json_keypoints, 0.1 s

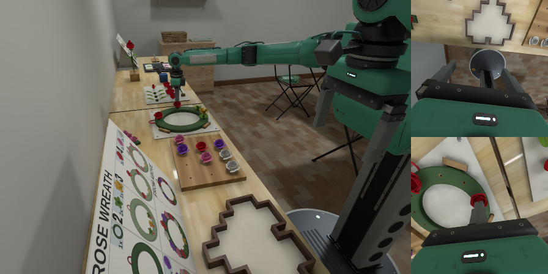R 607 -679 77, 2 0 -100, -24 -97 0, 0. L 407 202 326, 0 0 -100, 0 -100 0, 110. Camera 715 478 520, -19 -84 -51, -98 22 1
{"right": {"points": [605.0, -678.3, 197.2, 609.4, -669.0, 77.2, 604.6, -688.4, 77.2]}, "left": {"points": [407.3, 201.7, 445.7, 407.3, 136.5, 325.8, 407.2, 266.5, 325.6]}}

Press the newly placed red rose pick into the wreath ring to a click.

{"right": {"points": [606.0, -678.0, 181.8, 609.4, -667.9, 61.8, 604.4, -688.0, 61.7]}, "left": {"points": [409.2, 199.9, 445.9, 409.0, 135.0, 325.9, 408.9, 265.0, 325.9]}}
